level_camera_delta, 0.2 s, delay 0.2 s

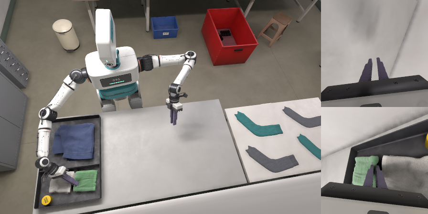R -474 1397 119, 60 70 -39, -78 63 -8, 9. L 174 1245 513, 5 82 -57, 50 -51 -70, 18. Base. Camera 1429, 6 89 45, 100 -7 0

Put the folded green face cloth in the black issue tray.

R498501499501500499496 L500500500 B500500500
